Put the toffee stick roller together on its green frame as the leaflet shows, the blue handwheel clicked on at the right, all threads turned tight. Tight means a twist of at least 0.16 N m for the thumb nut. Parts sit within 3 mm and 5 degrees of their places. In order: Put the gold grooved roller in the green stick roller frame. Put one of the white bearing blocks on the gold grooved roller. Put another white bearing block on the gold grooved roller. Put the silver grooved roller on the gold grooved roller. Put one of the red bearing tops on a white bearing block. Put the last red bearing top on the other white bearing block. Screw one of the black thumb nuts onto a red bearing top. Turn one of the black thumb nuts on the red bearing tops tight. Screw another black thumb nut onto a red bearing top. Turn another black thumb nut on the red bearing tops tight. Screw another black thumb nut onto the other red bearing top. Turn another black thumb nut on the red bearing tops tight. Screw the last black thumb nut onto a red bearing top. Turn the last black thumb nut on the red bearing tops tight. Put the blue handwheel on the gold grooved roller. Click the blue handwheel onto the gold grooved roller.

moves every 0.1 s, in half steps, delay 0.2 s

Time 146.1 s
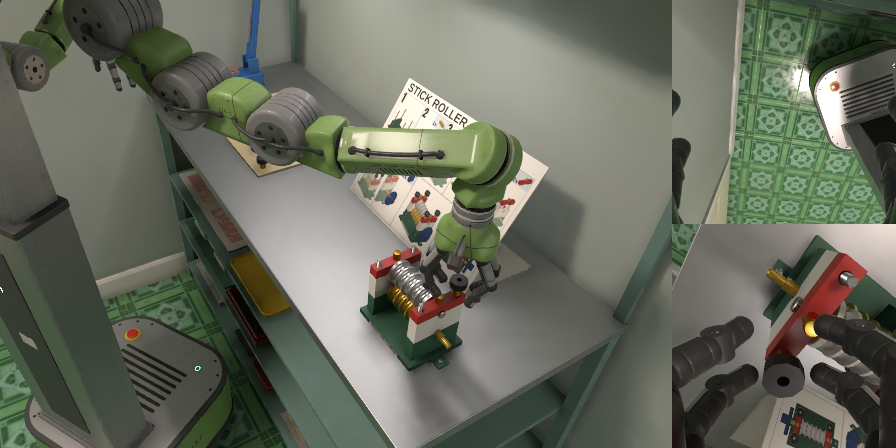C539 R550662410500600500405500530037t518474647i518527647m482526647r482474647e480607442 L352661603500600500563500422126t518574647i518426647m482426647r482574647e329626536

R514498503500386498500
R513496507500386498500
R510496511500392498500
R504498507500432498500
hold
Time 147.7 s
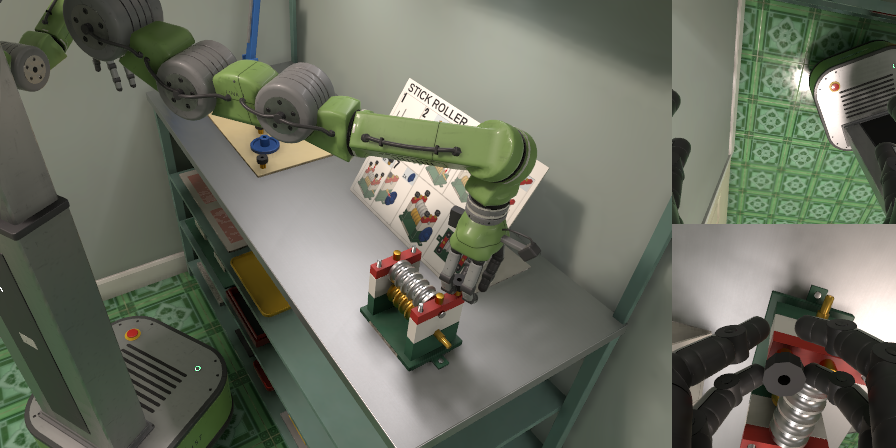C539 R555662411500600500430500429008t518487644i518510643m482520646r482480646e484597442 L352661603500600500563500422126t518574647i518426647m482426647r482574647e329626536

R478496497500622500500t500489505i500516507
R477496501500620500500r500502500
R478500505500620500500t500496501m500496499
R481500510500620500500i500502500r500505498
R483500512502620500500m500495499
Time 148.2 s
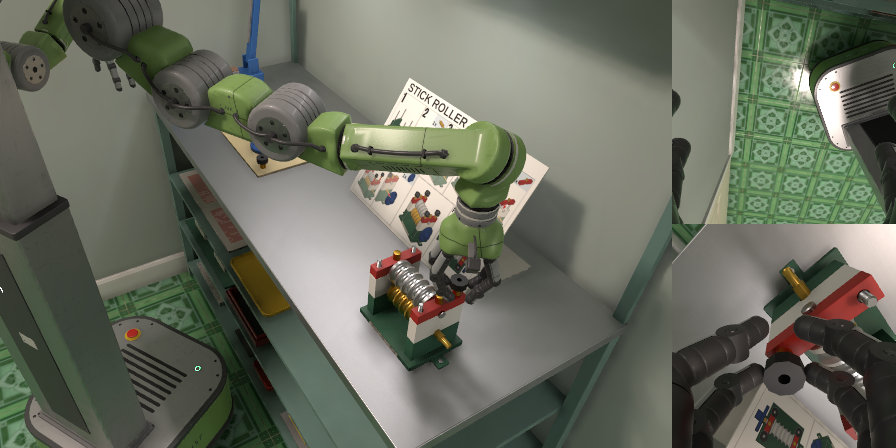C539 R550662409500600500403500525018t518482646i518516646m482521648r482479648e481606442 L352661603500600500563500422126t518574647i518426647m482426647r482574647e329626536

R486498515502620500500m500495498r500506498
R490498516501620502500m500494498
R494498517501620502500r500507498
R498498518500622500500m500494498
R502498517500620500500m500493498r500508498
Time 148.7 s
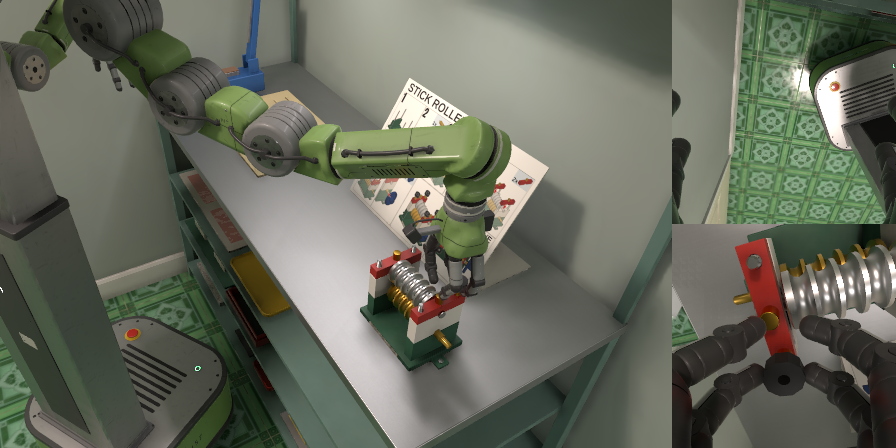C539 R547662413500600500481500598020t518481646i518518646m482520647r482479647e478614444 L352661603500600500563500422126t518574647i518426647m482426647r482574647e329626536

R507498516502620500500
R509498512502620500500m500492497r500508498
R512498509500622500500r500509497
R513498505500620500500m500491497
R514496501500620500500
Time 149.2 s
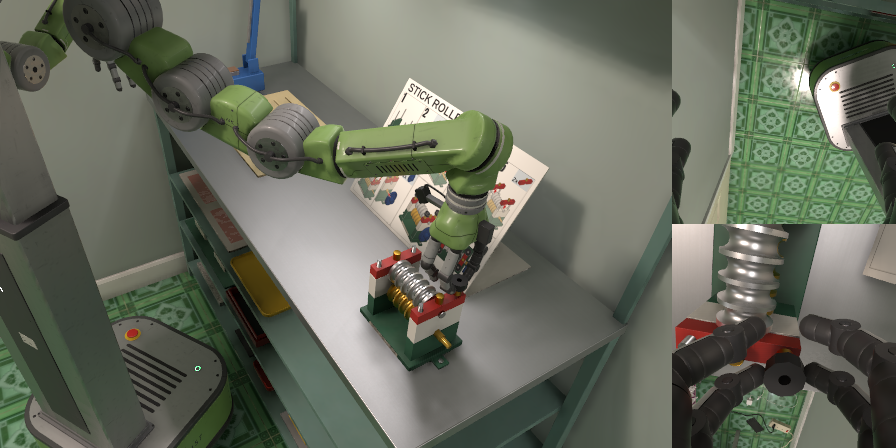C539 R549662417500600500580500560020t518481646i518518646m482520647r482480647e479616446 L352661603500600500563500422126t518574647i518426647m482426647r482574647e329626536

R515496497500622500500m500490497r500510497
R514496495500622498500
R511496490499620498500
R509496488499612498500m500489497
R504496491500572500500r500511497
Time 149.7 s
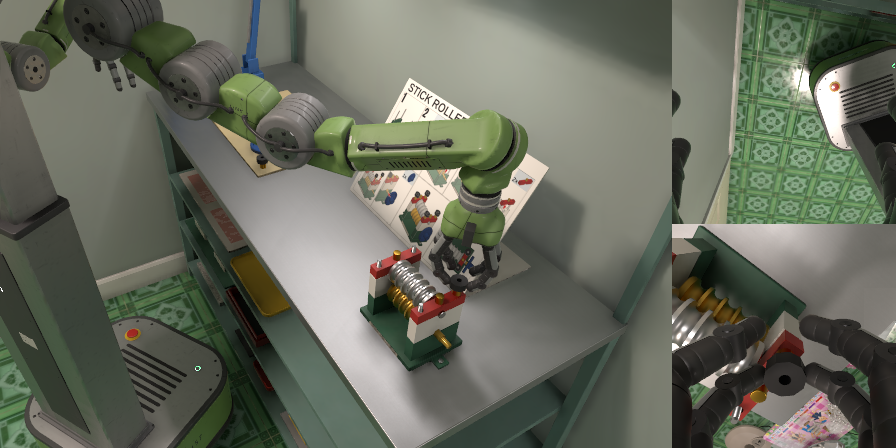C539 R554662418499600500589501454020t518481646i518518646m482520647r482480647e483611446 L352661603500600500563500422126t518574647i518426647m482426647r482574647e329626536

Rm500488497
R496496499500504498500
Rm500487496r500512496
hold
Rt500497500i500504500m500490496r500509496
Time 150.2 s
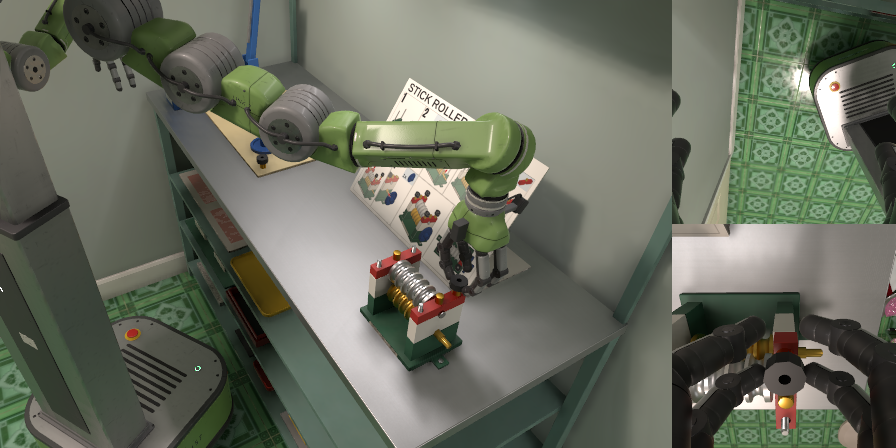C539 R555662416500600500552500415020t518481646i518518646m482520647r482480647e484607445 L352661603500600500563500422126t518574647i518426647m482426647r482574647e329626536

Rt500492500i500509500m500496496r500503497
Rm500497496r500502497
Rm500498497r500501497
R496494499500496500500m500499498r500500498
R493494503500480500500m500500499r500499499
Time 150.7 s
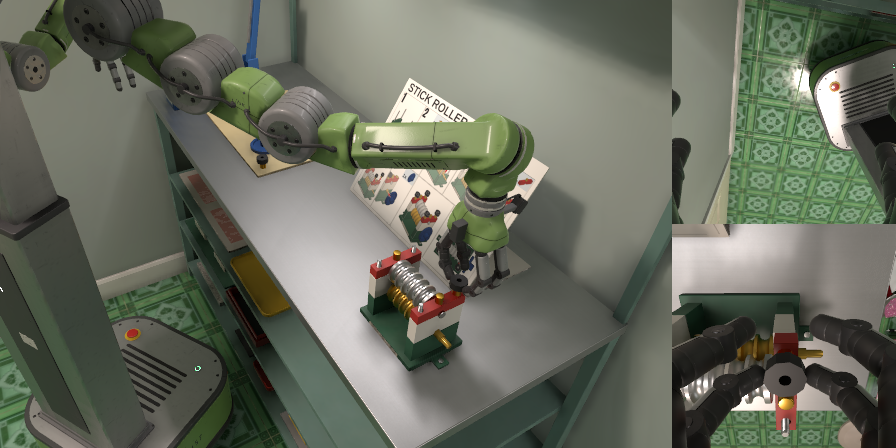C539 R555662416500600500552500415035t518474646i518525646m482521645r482479646e484608445 L352661603500600500563500422126t518574647i518426647m482426647r482574647e329626536

R491496504500458500500m500501500r500498500
R488500507500424500500m500501501r500498501
R483500510500396500500m500502501r500496502
R480498508500384500500m500504502
R479498503500380500500
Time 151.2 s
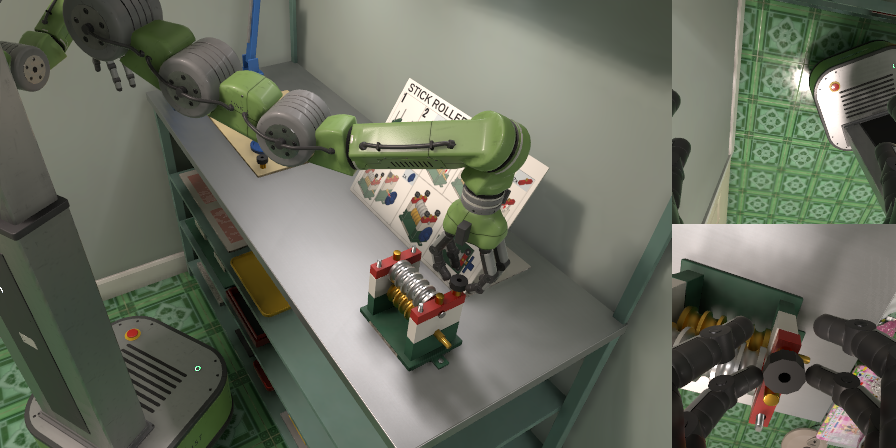C539 R554662417500600500583500444037t518474646i518527646m482523645r482477645e483610445 L352661603500600500563500422126t518574647i518426647m482426647r482574647e329626536

R478498499500378500500
R478498497500378500500r500499500
R480498491500380500500
R482498488500380502500
R487498485500380502500
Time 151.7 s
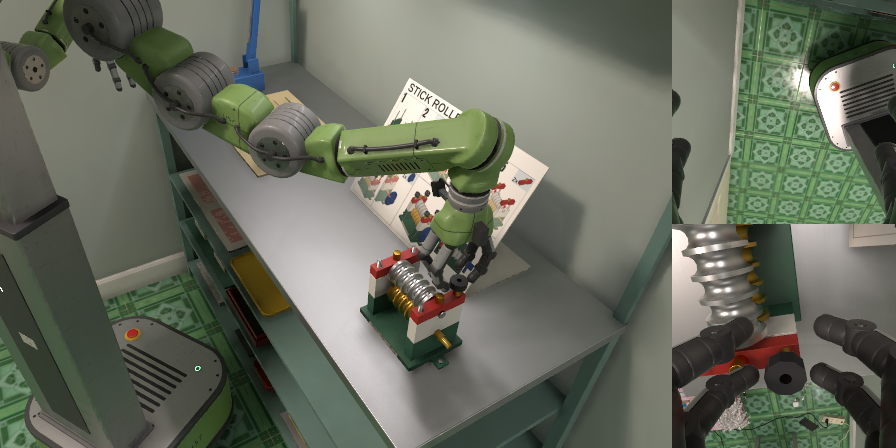C539 R549662418501600500587499550037t518474646i518527646m482526647r482474646e480616446 L352661603500600500563500422126t518574647i518426647m482426647r482574647e329626536

R490498483500380500500
R492500482500378500500
R496498483500378500500
R502496482500380500500
R506496483500380498500
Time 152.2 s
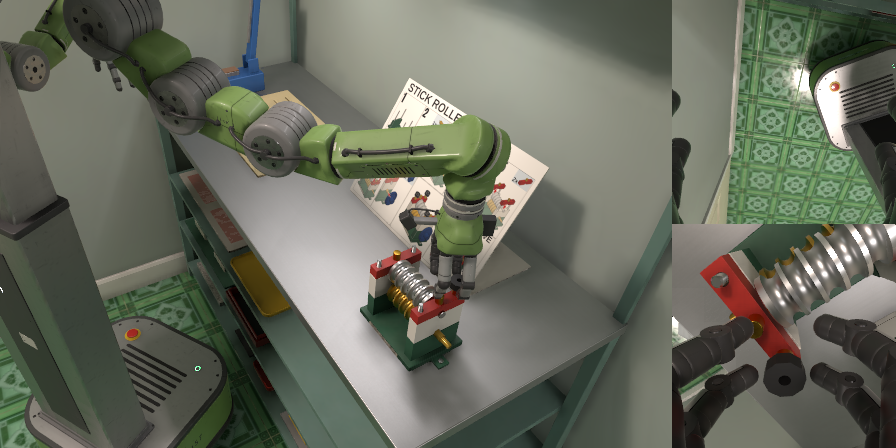C539 R547662413500600500492500600037t518474646i518527646m482526647r482474646e478614445 L352661603500600500563500422126t518574647i518426647m482426647r482574647e329626536

R510498486500380498500
R511498488498380500500
R514496491499380498500
R515498497500380498500
R514498501500380498500
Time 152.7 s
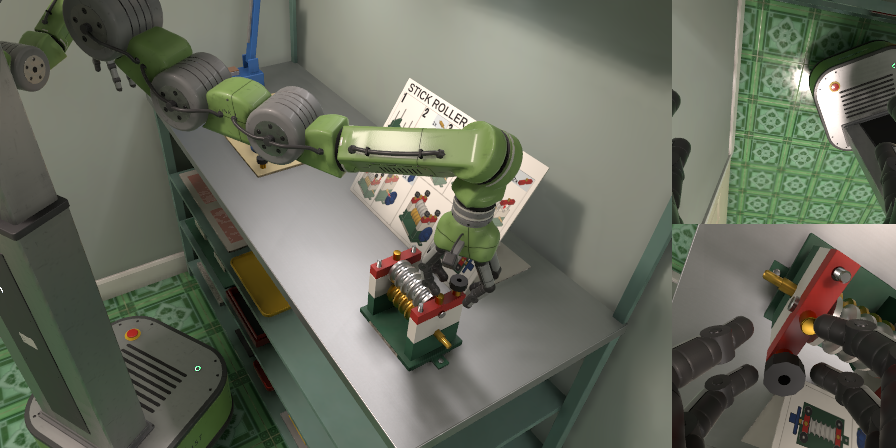C539 R550662410499600500407499537037t518474646i518527646m482526647r482474646e480607442 L352661603500600500563500422126t518574647i518426647m482426647r482574647e329626536

R514496503499380498500
R513496507499380498500
R512498511500388500500
R504498507500430500500
R500496502500474498500
